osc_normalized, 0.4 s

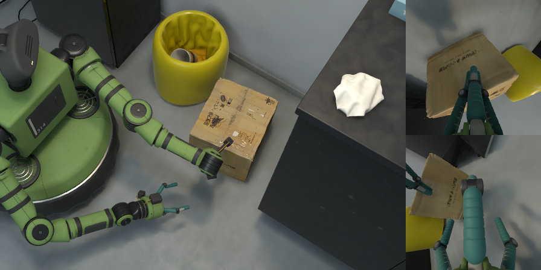R 578 94 117, 53 78 -35, 70 -63 -35, 102. L 578 258 189, -27 41 -87, -94 -30 16, 2. Camera 925 -465 1954, -21 40 -89, 84 55 5

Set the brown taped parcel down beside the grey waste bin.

[0.000, 0.000, 0.000, 0.000, 0.000, 0.000, -1.00, -0.024, 0.026, -0.118, 0.008, -0.001, -0.003, 0.99]
